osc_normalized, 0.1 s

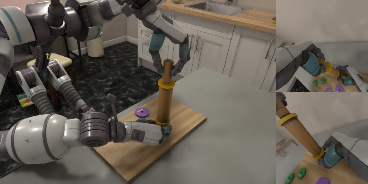R 824 -22 882, -15 87 -46, 98 17 0, 10, tips 23 37 153, 28 80 155, 9 55 88. L 822 -14 1110, 0 0 -100, -77 -64 0, 19, tips 21 -38 153, 34 -77 154, 8 -78 154. Camera 1159 -514 1411, -56 62 -55, 73 68 2

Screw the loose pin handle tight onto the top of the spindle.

[0.000, 0.001, 0.000, 0.000, 0.000, 0.000, 1.00, 0.000, 0.000, 0.000, 0.000, 0.000, 0.000, 0.000, 0.000, -0.014, 0.000, 0.001, 0.000, 0.001, -0.001, -0.146, 0.93, 0.000, 0.000, 0.000, 0.000, 0.000, 0.000, 0.000, 0.000, 0.000]
